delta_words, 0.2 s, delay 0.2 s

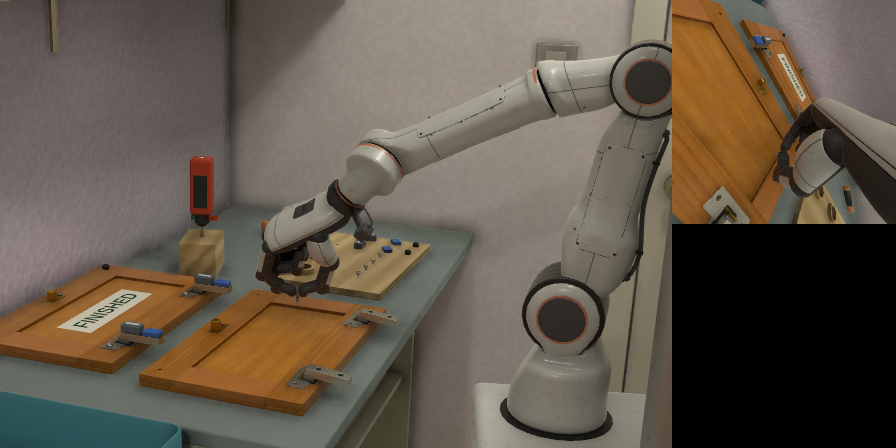R -49 545 1534, 4 94 34, -99 0 10, 0, tips 25 53 154, 26 77 156, 10 63 97, -14 59 86, -30 57 78. Camera 1391, 1 26 96, 100 -3 0

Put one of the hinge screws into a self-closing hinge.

R left 20 near 95 cw 4t500501499i500498499m500500500r500500500l501500500
